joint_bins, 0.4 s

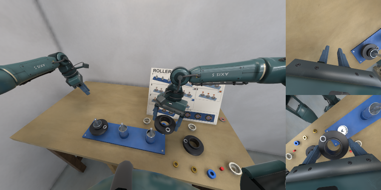R joints 111 48 -113 118 -64 74 -76, 352 -150 140, -21 18 -96, 67 74 0, 91. L joints 98 28 -107 44 -62 78 -59, 644 252 146, 9 -26 -96, -94 -33 0, 28. Torso joints 331. Base. Camera 115 -13 492, 78 -12 -61, -16 -99 0

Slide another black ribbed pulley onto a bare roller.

114 77 143 96 134 138 93 188 128 128 128 128 128 128 128 64 129 128 128 128
